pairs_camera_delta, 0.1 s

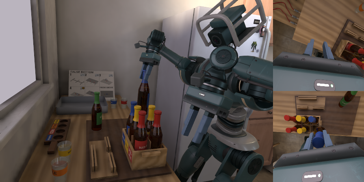R 36 -69 865, -31 95 5, -52 -22 83, 30. L 145 115 456, -37 93 7, -46 -25 86, 30. Base. Camera 1291, 6 -97 -23

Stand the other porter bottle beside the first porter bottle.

R: position x=+13 y=+19 z=-40 rotation rx=+0.5 ry=-7.1 rz=-1.7 grip=-30 | L: position x=+0 y=+0 z=+0 rotation rx=+0.1 ry=+0.0 rz=+0.0 | base forward=+0 left=+0 turn_left=+0.0
